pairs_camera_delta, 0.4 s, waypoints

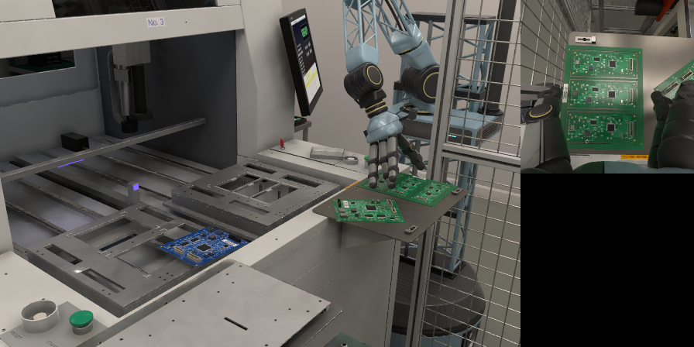R 401 -4 1471, 41 91 -2, -64 27 -72, 152, tips 0 -93 175, 30 122 160, 0 91 178, -30 124 157. Camera 1472, 0 -93 -36

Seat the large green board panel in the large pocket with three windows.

position x=+3 y=+21 z=+13 rotation rx=+0.0 ry=-0.3 rz=-0.7 thumb thumb_x=+0 thumb_y=+0 thumb_z=+0 index index_x=+0 index_y=+4 index_z=-4 middle middle_x=+0 middle_y=-1 middle_z=+0 ring ring_x=+0 ring_y=+0 ring_z=+0
